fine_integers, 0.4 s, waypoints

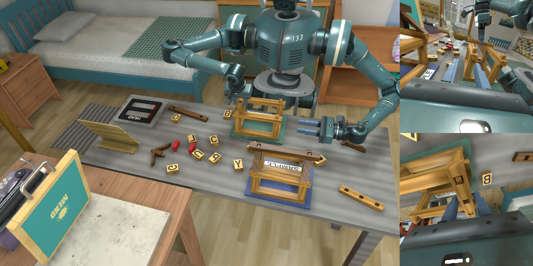R 278 -132 151, -32 -2 -95, 5 -100 0, 39. L 342 142 132, 6 -100 -1, -100 -6 0, 37. Base. Camera 1253 183 1001, -62 -35 -70, -38 92 -12
27820,-13243,15111,30876,831,-5009,3887,34185,14169,13194,12555,-11900,12470,3676,0,0,0

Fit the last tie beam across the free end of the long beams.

30952,-14957,20327,31069,-988,-5009,3887,38453,20128,13746,13932,-14379,10452,3676,-11,1,0
